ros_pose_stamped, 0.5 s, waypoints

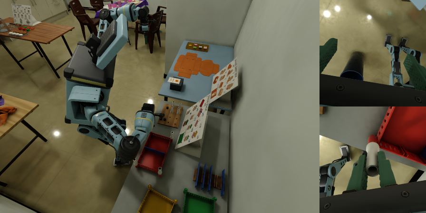R 378 -224 128, 0 0 -100, 15 -99 0, 17. L 412 434 482, 0 0 -100, 0 -100 0, 110. Base. Camera 372 -850 1070, 8 65 -75, 99 -12 0
right_pose: {position: {x: 0.3780, y: -0.2236, z: 0.1279}, orientation: {x: -0.997, y: -0.076, z: -0.001, w: 0.001}}
right_gripper: {position: 0.0175}
left_pose: {position: {x: 0.4122, y: 0.4340, z: 0.4825}, orientation: {x: 1.000, y: 0.000, z: 0.000, w: 0.000}}
left_gripper: {position: 0.1100}
base: {forward: 0.0000, left: 0.0000, turn_left: 0.000}

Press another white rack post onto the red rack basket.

right_pose: {position: {x: 0.3781, y: -0.2236, z: 0.1146}, orientation: {x: -0.997, y: -0.076, z: -0.002, w: 0.001}}
right_gripper: {position: 0.0000}
